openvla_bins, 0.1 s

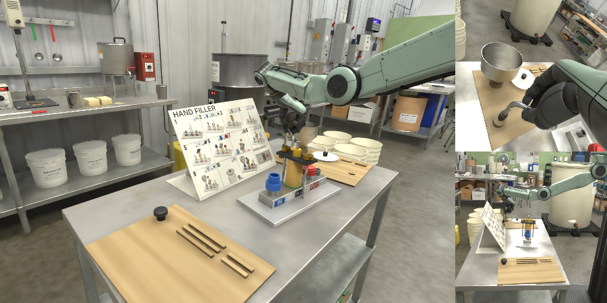R 257 -93 1067, -2 86 51, 100 1 3, 6, tips 20 44 149, 30 69 150, 8 69 150, -13 50 70. Base. Camera 437, 3 -93 -36

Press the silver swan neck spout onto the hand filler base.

128 119 125 128 128 128 0 128 128 128 128 128 128 128 128 128 128 128 128 128 128 128
